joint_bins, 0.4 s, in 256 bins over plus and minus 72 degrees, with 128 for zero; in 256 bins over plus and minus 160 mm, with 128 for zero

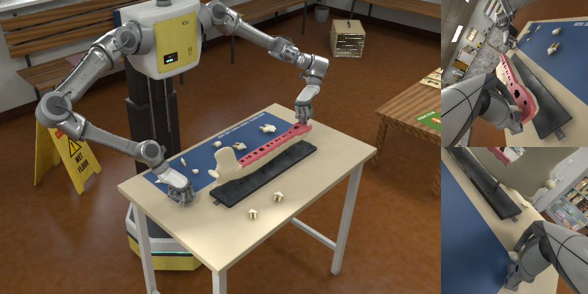R joints 27 74 -74 116 11 -32 66, 509 -326 4, 0 0 -100, 92 39 0, 17, tips 16 27 122, 18 73 123, 7 47 80, -11 43 71. L joints 28 53 -24 110 82 -69 -56, 613 268 140, 30 -1 -95, -1 100 -2, 1, tips 18 -39 122, 19 -64 123, 7 -48 68, -11 -47 60. Torso joints 806. Base. Camera 1480 -1031 1064, -60 56 -57, 69 72 -1

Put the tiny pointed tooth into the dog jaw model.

128 128 128 128 128 128 128 16 129 133 128 128 124 129 128 128 128 128 128 128 127 127 127 127 127 129 126 1 128 128 128 128 128 128 128 128 128 128 128 128 128 128 128 128
